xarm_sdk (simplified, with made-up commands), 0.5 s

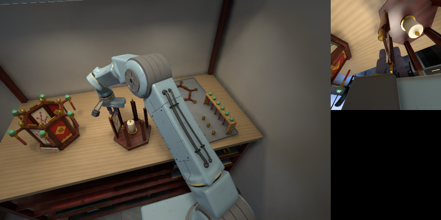R 604 282 177, 1 0 -100, -34 -94 0, 16. Base. Camera 18 164 747, 67 -18 -72, -25 -97 0
arm.set_servo_cartesian([604.3, 281.6, 177.2, 179.9, -0.3, -19.9])
arm.set_gripper_position(189)
base.move(0.0, 0.0, 0.0)

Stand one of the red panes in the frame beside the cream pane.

arm.set_servo_cartesian([583.2, 224.2, 234.8, 180.0, -0.5, -31.8])
